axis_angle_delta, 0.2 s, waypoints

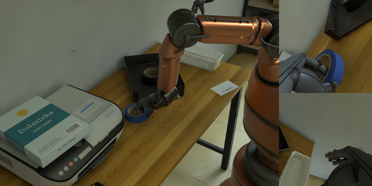R 609 52 293, 0 0 -100, 100 0 0, 81, tips 13 -10 103, 18 89 104, 3 90 105, -11 90 102. L 329 517 49, 12 4 -99, -95 -28 -12, 9, tips 15 -26 104, 18 -49 106, 4 -46 105, -10 -50 102. Camera -659 1043 962, 73 -37 -58, -47 -88 -3

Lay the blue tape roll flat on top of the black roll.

right position: 0.0 0.0 0.0
left position: 1.3 -1.1 4.3; rotation: -0.12 -0.96 0.26 0.1; gripper: 0.0; thumb: 0.1 -3.3 -1.7; index: -0.2 2.2 -1.0; middle: 0.0 1.1 -0.6; ring: 0.0 0.5 -0.2
